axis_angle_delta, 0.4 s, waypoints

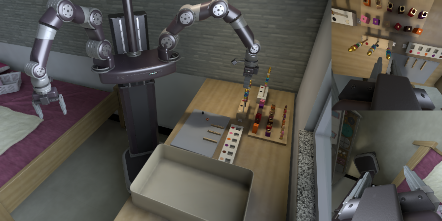R 309 -445 301, 0 0 -100, 0 -100 0, 94. L 265 588 233, -1 -1 -100, 77 -64 0, 27. Base. Camera 1321 -139 951, -79 18 -59, 26 97 -4

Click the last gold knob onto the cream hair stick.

right position: -0.1 -0.1 0.1; rotation: 0.96 -0.22 0.15 0.1
left position: 0.6 0.0 -2.6; rotation: 0.98 -0.22 -0.01 0.5
base: 0.0 0.0 0.0
